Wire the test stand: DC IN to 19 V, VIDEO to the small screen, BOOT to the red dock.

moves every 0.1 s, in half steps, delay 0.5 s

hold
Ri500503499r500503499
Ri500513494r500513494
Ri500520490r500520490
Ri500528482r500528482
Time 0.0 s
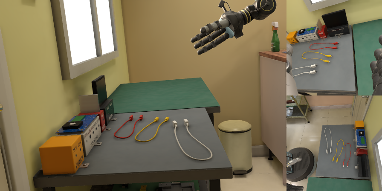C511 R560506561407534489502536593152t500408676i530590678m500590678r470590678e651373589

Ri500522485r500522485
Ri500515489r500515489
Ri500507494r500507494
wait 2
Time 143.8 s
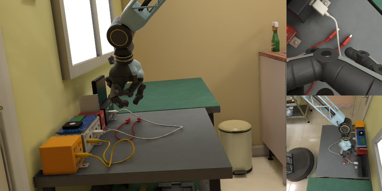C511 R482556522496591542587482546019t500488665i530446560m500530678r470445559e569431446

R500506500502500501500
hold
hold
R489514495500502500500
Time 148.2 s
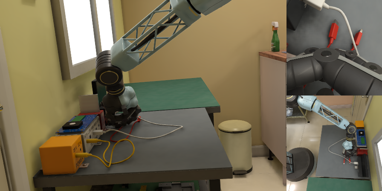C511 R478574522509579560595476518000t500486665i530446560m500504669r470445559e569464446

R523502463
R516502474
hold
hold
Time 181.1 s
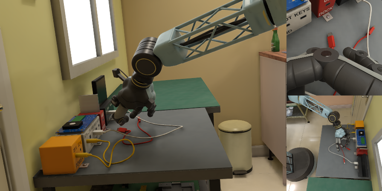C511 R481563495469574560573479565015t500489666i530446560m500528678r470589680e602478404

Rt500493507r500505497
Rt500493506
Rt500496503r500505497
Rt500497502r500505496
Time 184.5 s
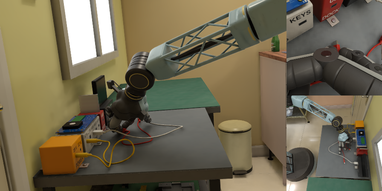C511 R475573500467574559573481565002t500494675i530446560m500519675r470607671e596484412

R503510505504502495500t500506499m498490497r500505496
R502506501514502488500t500505499m498490497
R501500498522502483500m498490497
R500500500516500488500t500505499m498492497r500505496
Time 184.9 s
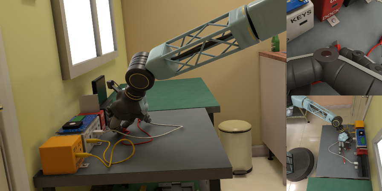C511 R474573500467574559573481565001t500495676i530446560m500520676r470607671e596483412

R501500502506500495500t499506499m498494498
Rm498494498
Rt499506499m498493498r500505497
Rt500508497m500492496
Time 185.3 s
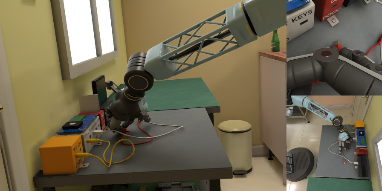C511 R474573500470572562573475564000t500496677i530446560m500520676r470606672e595482413

Rt500489501m500506499r500503498
Rt500492499r500504497
Rm500506498r500489507
Rt500491499m500508500r500487508
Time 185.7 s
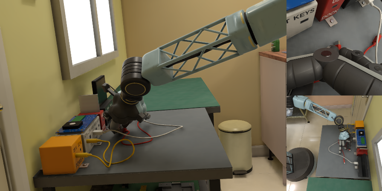C511 R475572500474569567571467562000t500498678i530446560m500519676r470605672e595487414

Rt500488501m500507501r500487507
Rt500486503r500486507
Rt500486506r500486506
Rt500495505r500486506
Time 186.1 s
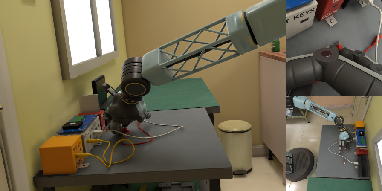C511 R475572500474569567571467562004t500495677i530446560m500522675r470607671e595487414

Rt500503503r500485505
Rt500507502r500485504
R499506502t500508501r500485504
Rt500513494r500485503
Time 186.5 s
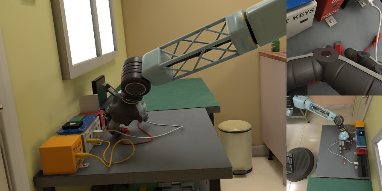C511 R475572500474569567571467562018t500488676i530446560m500530675r470592679e595487414

Rt500506496r500491502
Rt500504497m500500501r500506498
Rr500510497
Rm500500502r500511497
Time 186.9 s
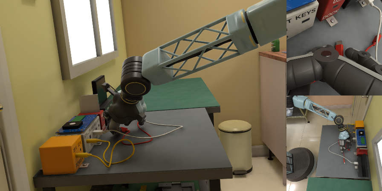C511 R474572499474569567571467562018t500490679i530446560m500531675r470577685e595486414

Rr500512496
Rr500512496
Rr500511496
Rr500511495
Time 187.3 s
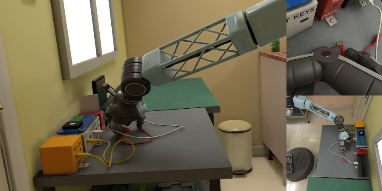C511 R475573500474569567571467562007t500500675i530446560m500531676r470565688e595487414

Rr500510496
Rr500510495
Rr500511495
Rr500508495
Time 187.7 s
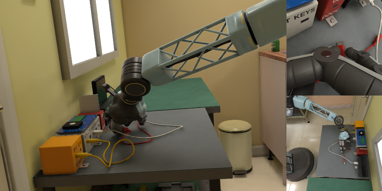C511 R474573500474569567571467562008t500500675i530446560m500531678r470580684e595487414

Rr500509495
Rr500508495
R500496500500502500500r500510494
R501490498498504501500r500509494
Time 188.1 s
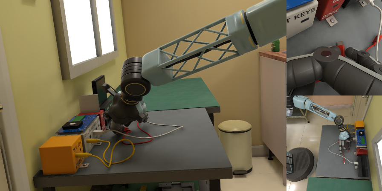C511 R474573500474569567571467562008t500500675i530446560m500531678r470592679e595487414

R501488498497504503500r500507495
R502488499497506503500
R504490499495508503500
R504492499494508505500
